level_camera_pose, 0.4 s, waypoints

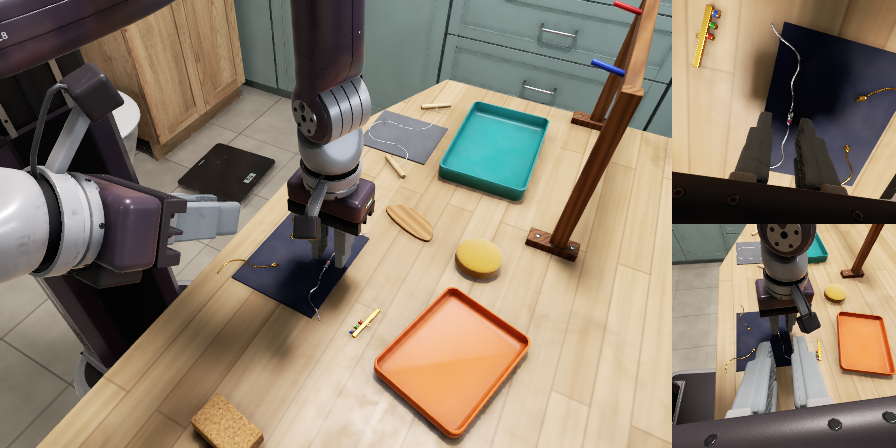R -107 305 305, 53 58 62, 83 -20 -52, 19. L -5 495 427, 0 100 0, -89 0 45, 24. Camera 531, 0 72 69, 100 0 0
R473576326553558562583480448019 L499624357500600500411500545024

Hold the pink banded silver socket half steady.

L499624357500600500411500546024
